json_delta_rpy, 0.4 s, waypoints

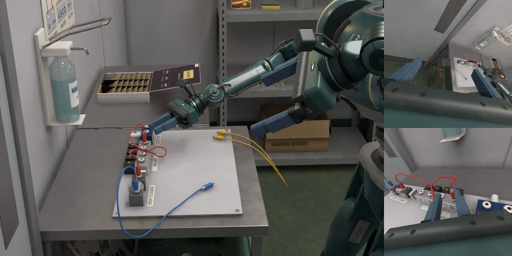R 587 -310 91, 87 40 -30, 42 -91 1, 28. L 394 444 446, 73 -44 -53, -27 -89 37, 110. Base. Camera 554 1345 795, -4 -92 -39, -100 6 -3

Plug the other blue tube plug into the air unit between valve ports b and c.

{"right": {"position": {"x": -15.9, "y": -3.2, "z": 6.8}, "rotation": {"roll": -2.4, "pitch": 3.6, "yaw": -0.5}}, "left": {"position": {"x": -0.2, "y": -0.1, "z": 0.3}}, "base": {"forward": -0.1, "left": -0.1, "turn_left": 0.0}}
